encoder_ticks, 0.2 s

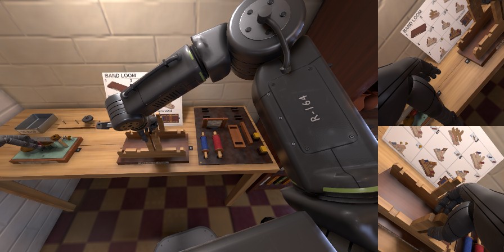R joints 124 0 -119 103 87 -69 113, 471 60 171, -7 0 -100, 97 -23 -7, 26, tips 12 17 105, 19 57 104, 4 55 103, -9 35 54, -18 33 49. L joints 131 99 -109 122 96 -74 0, 402 381 236, 0 0 -100, -91 42 0, 81, tips 13 10 103, 18 -89 104, 3 -90 105, -11 -90 102, -24 -88 86. Torso joints 698. Base. Head -14 46. Camera 131 -17 542, 67 -17 -72, -25 -97 0
3460,2052,694,3215,3037,1263,3333,26,12,17,105,19,57,104,4,55,103,-9,35,54,-18,33,49,3535,3179,804,3434,3141,1205,2045,81,13,10,103,18,-89,104,3,-90,105,-11,-90,102,-24,-88,86,698,0,0,2048,1886,2569

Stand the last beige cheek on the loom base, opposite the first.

3497,2103,731,3232,3061,1258,3251,44,13,10,105,20,66,105,5,67,105,-9,34,55,-18,33,49,3535,3179,804,3435,3140,1205,2046,81,13,10,103,18,-89,104,3,-90,105,-11,-90,102,-24,-88,86,698,0,0,2048,1886,2569
